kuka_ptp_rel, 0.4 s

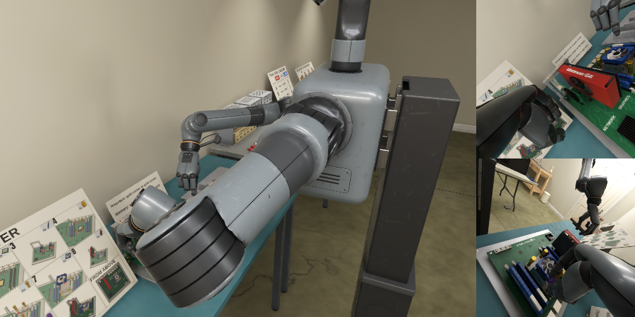R joints 39 45 -48 100 91 -73 -58, 497 -76 123, -2 0 -100, -26 96 1, 0, tips 16 35 123, 24 57 125, 6 45 64, -14 43 57. L joints 17 87 -57 132 20 -38 63, 456 241 129, 0 0 -100, -95 31 0, 20, tips 16 -29 123, 25 -65 125, 6 -65 125, -13 -41 67. Torso joints 778. Base. Camera -33 741 702, 37 -83 -43, -91 -41 0

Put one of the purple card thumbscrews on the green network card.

R: PTP_REL {A1 7.60, A2 -9.53, A3 -3.86, A4 -5.05, A5 -8.76, A6 5.52, A7 19.06}
R: GRIP(0.2)
R: SET_index({index_x 0.0, index_y -1.1, index_z -0.1})
L: PTP_REL {A1 0.05, A2 0.06, A3 0.02, A4 0.07, A5 0.10, A6 -0.03, A7 -0.02}
L: GRIP(19.5)
